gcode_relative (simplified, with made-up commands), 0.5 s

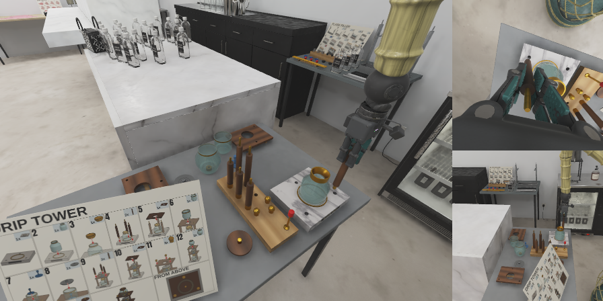R 392 -529 954, 0 -1 -100, 45 89 -1, 18. Camera 480 78 1382, 39 -67 -64, -87 -50 0

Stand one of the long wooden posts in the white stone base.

G91 G1 X-6.0 Y5.0 Z-6.9 A0.0 B0.0 C0.2 S0.0
